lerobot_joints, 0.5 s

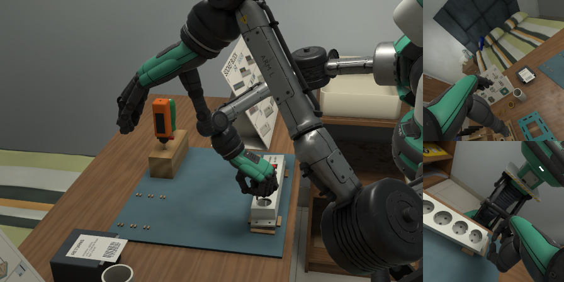R joints 83 24 -93 79 114 -101 -121, 405 -72 97, -1 0 -100, -100 6 1, 0, tips 18 35 107, 19 53 109, 6 44 66, -10 41 59, -22 41 54. L joints 93 56 -43 98 72 -105 31, 496 299 462, 1 0 -100, -100 0 -1, 96, tips 15 12 123, 21 -106 124, 4 -106 125, -13 -107 122, -28 -104 102. Torso joints 299. Base. Camera 287 948 775, 20 -87 -45, -98 -20 -3
{"right_j1.pos": 83.5, "right_j2.pos": 24.1, "right_j3.pos": -93.1, "right_j4.pos": 78.7, "right_j5.pos": 113.7, "right_j6.pos": -100.7, "right_j7.pos": -120.6, "right_grip.pos": 0, "right_thumb_x.pos": 17.6, "right_thumb_y.pos": 34.8, "right_thumb_z.pos": 106.6, "right_index_x.pos": 19.4, "right_index_y.pos": 53.4, "right_index_z.pos": 108.6, "right_middle_x.pos": 6.2, "right_middle_y.pos": 44.2, "right_middle_z.pos": 66.3, "right_ring_x.pos": -9.7, "right_ring_y.pos": 41.2, "right_ring_z.pos": 58.9, "right_little_x.pos": -21.6, "right_little_y.pos": 40.7, "right_little_z.pos": 53.7, "left_j1.pos": 93.5, "left_j2.pos": 56.5, "left_j3.pos": -43.4, "left_j4.pos": 98.0, "left_j5.pos": 71.7, "left_j6.pos": -105.4, "left_j7.pos": 31.0, "left_grip.pos": 100, "left_thumb_x.pos": 15.1, "left_thumb_y.pos": 12.0, "left_thumb_z.pos": 123.1, "left_index_x.pos": 21.1, "left_index_y.pos": -105.7, "left_index_z.pos": 124.2, "left_middle_x.pos": 4.0, "left_middle_y.pos": -106.2, "left_middle_z.pos": 125.3, "left_ring_x.pos": -12.5, "left_ring_y.pos": -106.9, "left_ring_z.pos": 121.6, "left_little_x.pos": -28.1, "left_little_y.pos": -104.4, "left_little_z.pos": 102.2, "t1.pos": 298.6, "forward.pos": 0.0, "left.pos": 0.0, "turn_left.pos": 0.0}

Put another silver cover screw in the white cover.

{"right_j1.pos": 79.6, "right_j2.pos": 20.2, "right_j3.pos": -96.5, "right_j4.pos": 73.4, "right_j5.pos": 110.2, "right_j6.pos": -97.3, "right_j7.pos": -126.2, "right_grip.pos": 0, "right_thumb_x.pos": 18.2, "right_thumb_y.pos": 38.8, "right_thumb_z.pos": 105.0, "right_index_x.pos": 19.7, "right_index_y.pos": 50.7, "right_index_z.pos": 106.5, "right_middle_x.pos": 6.2, "right_middle_y.pos": 44.2, "right_middle_z.pos": 66.2, "right_ring_x.pos": -9.8, "right_ring_y.pos": 40.9, "right_ring_z.pos": 59.3, "right_little_x.pos": -21.3, "right_little_y.pos": 40.8, "right_little_z.pos": 53.8, "left_j1.pos": 93.6, "left_j2.pos": 56.4, "left_j3.pos": -43.3, "left_j4.pos": 97.9, "left_j5.pos": 71.7, "left_j6.pos": -105.5, "left_j7.pos": 30.9, "left_grip.pos": 100, "left_thumb_x.pos": 15.1, "left_thumb_y.pos": 12.0, "left_thumb_z.pos": 123.1, "left_index_x.pos": 21.1, "left_index_y.pos": -105.7, "left_index_z.pos": 124.2, "left_middle_x.pos": 4.0, "left_middle_y.pos": -106.2, "left_middle_z.pos": 125.3, "left_ring_x.pos": -12.5, "left_ring_y.pos": -106.9, "left_ring_z.pos": 121.6, "left_little_x.pos": -28.1, "left_little_y.pos": -104.4, "left_little_z.pos": 102.2, "t1.pos": 297.8, "forward.pos": 0.0, "left.pos": 0.0, "turn_left.pos": 0.0}
